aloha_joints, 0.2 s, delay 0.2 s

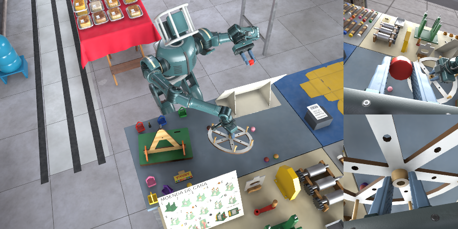R joints 100 5 -113 42 -65 70 125, 650 -53 162, 16 15 -97, -99 4 -16, 26. L joints 99 55 -52 122 -115 88 51, 487 205 478, 89 -16 -42, -18 -98 0, 32. Torso joints 335. Base. Camera 1308 -770 1631, -54 28 -79, 56 82 -9
[1.724, 0.959, -0.907, 2.125, -2.007, 1.530, 0.887, 0.29, 1.738, 0.084, -1.965, 0.735, -1.137, 1.225, 2.185, 0.23, 0.335, 0.000, 0.000, 0.000]

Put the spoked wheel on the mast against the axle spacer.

[1.724, 0.959, -0.906, 2.125, -2.007, 1.529, 0.887, 0.00, 1.901, -0.071, -2.043, 0.584, -1.256, 1.457, 1.959, 0.00, 0.335, 0.000, 0.000, 0.000]
